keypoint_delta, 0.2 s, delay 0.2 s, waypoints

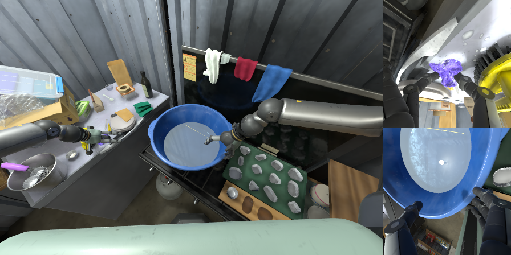R 129 561 330, -38 92 12, 87 40 -29, 100, tips 0 -60 145, 23 58 147, 0 58 146, -23 58 147. L -528 636 443, -3 87 50, -100 -1 -5, 27, tips 0 23 145, 23 -102 129, 0 -21 146, -23 -102 130. Base. Head -2 50. Camera 1516, 0 77 64, 100 0 0

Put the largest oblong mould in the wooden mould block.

R500500500504502498496498501t500500500i500500499m500500500r500500499 L500485495495500500504500500t500501500i500499500m500500500r500499500 B500500500
